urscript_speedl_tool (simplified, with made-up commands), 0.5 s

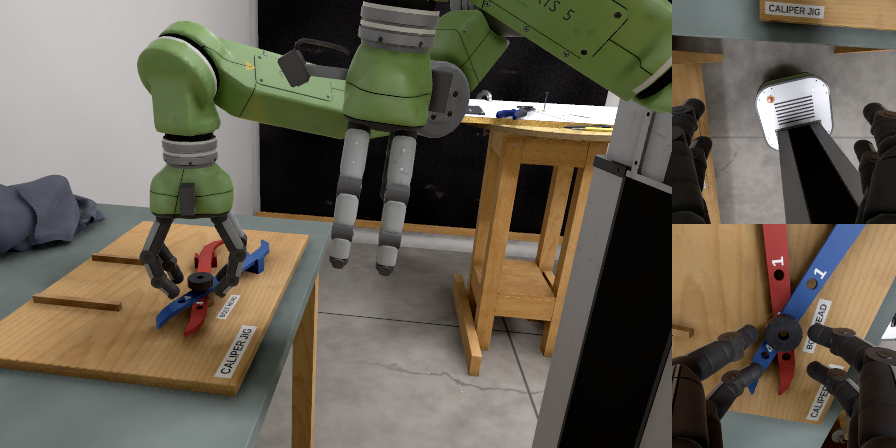R -159 291 563, 0 100 0, 99 0 13, 40, tips 19 -28 147, 18 28 146, -18 28 146, -18 -28 146. L 35 154 437, -8 99 9, 10 -9 99, 126, tips 18 74 147, 18 -74 147, -18 -74 147, -18 74 147. Base. Camera 349, 1 35 94, 100 -4 0

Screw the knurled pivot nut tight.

right: speedl(in_tool([0.017, 0.030, 0.000, -0.01, 0.00, -2.10]), a=5)
right: rq_move(173)
right: set_thumb([0.000, 0.000, 0.000])
right: set_index([0.000, 0.000, 0.000])
right: set_middle([0.000, 0.000, 0.000])
right: set_ring([0.000, 0.000, 0.000])
left: speedl(in_tool([0.000, 0.000, 0.000, 0.00, 0.00, 0.00]), a=5)
left: rq_move(0)
left: set_thumb([0.000, 0.000, 0.000])
left: set_index([0.000, 0.000, 0.000])
left: set_middle([0.000, 0.000, 0.000])
left: set_ring([0.000, 0.000, 0.000])
set_base([0.000, 0.000, 0.000])
